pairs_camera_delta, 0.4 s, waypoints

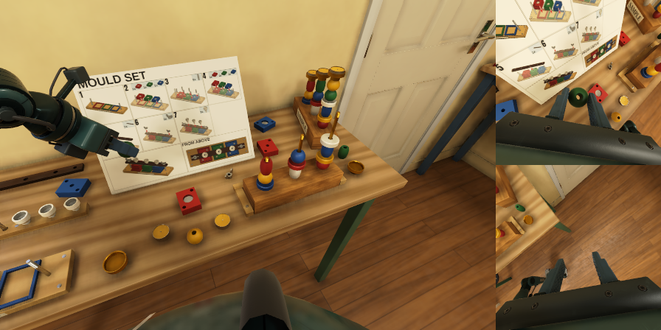R 542 -54 343, 2 52 86, 100 3 -4, 51. L -260 -36 488, 28 24 93, 87 34 -35, 35. Base. Camera 502, 0 -72 -70

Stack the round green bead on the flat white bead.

L: position x=+149 y=-34 z=-12 rotation rx=-0.1 ry=+6.0 rz=+5.8 grip=-5 | base forward=+0 left=+0 turn_left=+0.0
